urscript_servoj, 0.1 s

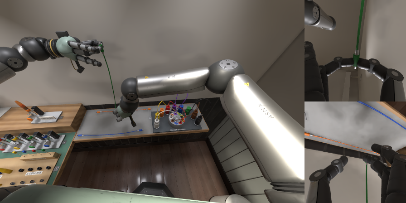R joints 97 -4 -100 96 -63 -22 58, 503 201 1013, 41 33 -85, -64 77 0, 30, tips 0 -25 145, 23 41 147, 0 23 147, -23 41 147. L joints 100 81 -90 105 -4 56 7, 536 232 1370, 18 -98 0, 98 18 0, 4, tips 0 12 128, 23 -89 140, 0 -9 130, -23 -89 140. Torso joints 785. Base. Camera 135 10 1513, 69 6 -72, 8 -100 0
servoj([1.7005, -0.0733, -1.7467, 1.6764, -1.0934, -0.3753, 1.0153]) # right
rq_move(195) # right
set_thumb([0.000, -0.025, 0.145]) # right
set_index([0.023, 0.041, 0.147]) # right
set_middle([0.000, 0.023, 0.147]) # right
set_ring([-0.023, 0.041, 0.147]) # right
servoj([1.7485, 1.4122, -1.5647, 1.8272, -0.0668, 0.9793, 0.1238]) # left
rq_move(247) # left
set_thumb([0.000, 0.012, 0.128]) # left
set_index([0.023, -0.089, 0.140]) # left
set_middle([0.000, -0.009, 0.130]) # left
set_ring([-0.023, -0.089, 0.140]) # left
set_torso([0.785])
set_base([0.000, 0.000, 0.0000])

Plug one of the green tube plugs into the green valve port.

servoj([1.7003, -0.0707, -1.7459, 1.6818, -1.0978, -0.3776, 1.0225]) # right
rq_move(194) # right
set_thumb([0.000, -0.024, 0.145]) # right
set_middle([0.000, 0.023, 0.146]) # right
servoj([1.7477, 1.4110, -1.5640, 1.8306, -0.0665, 0.9748, 0.1239]) # left
rq_move(255) # left
set_thumb([0.000, -0.003, 0.117]) # left
set_middle([0.000, 0.017, 0.110]) # left
set_base([0.000, 0.000, -0.0004])
